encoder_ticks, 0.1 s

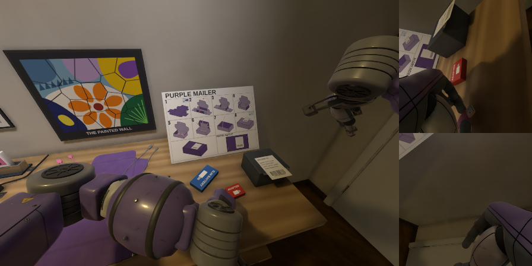R joints 149 63 -103 114 49 -102 46, 527 -389 251, -8 -60 -79, 96 -27 10, 14, tips 15 26 124, 15 67 125, 6 43 75, -10 40 66. L joints 103 17 -94 127 27 -99 61, 415 -40 17, 22 30 -93, -81 59 0, 4, tips 17 -34 106, 18 -60 107, 6 -45 63, -10 -43 56. Torso joints 341. Base. Head 0 33. Camera 200 0 441, 84 0 -54, 0 -100 0
3738,2766,877,3346,2611,883,2570,14,15,26,124,15,67,125,6,43,75,-10,40,66,3214,2239,974,3488,2353,920,2747,4,17,-34,106,18,-60,107,6,-45,63,-10,-43,56,341,0,0,2048,2047,2420

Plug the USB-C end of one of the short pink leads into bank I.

3738,2766,877,3346,2611,883,2569,14,15,26,125,15,67,125,6,43,75,-10,40,67,3276,2227,1038,3516,2440,876,2719,0,18,-37,104,19,-57,106,6,-45,63,-10,-42,56,341,0,0,2048,2047,2420
